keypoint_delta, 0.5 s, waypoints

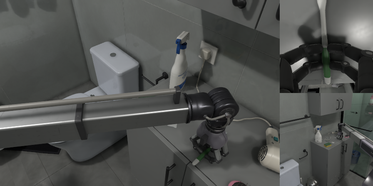R 218 677 401, 2 100 -2, 61 -2 -79, 6, tips 18 -13 130, 18 9 130, -18 12 130, -18 -13 130. Camera 1594, -2 69 73, 100 2 0

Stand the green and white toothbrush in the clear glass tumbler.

R472484533597479433586462444t500505497i500491495m500490495r500511494
